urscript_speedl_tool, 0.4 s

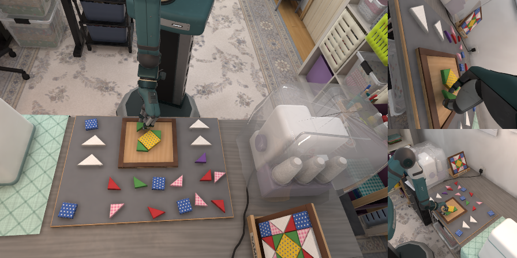R -83 732 484, -38 90 -22, 49 0 -87, 7, tips 15 31 124, 16 63 125, 6 44 68. Base. Camera 782, 12 83 54, 99 -14 0

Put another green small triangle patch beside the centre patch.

speedl(in_tool([0.012, 0.001, 0.023, 0.02, 0.04, 0.04]), a=5)
rq_move(247)
set_thumb([0.000, 0.000, 0.000])
set_index([0.000, 0.000, 0.000])
set_middle([0.000, 0.000, 0.000])
set_base([0.000, 0.000, 0.000])
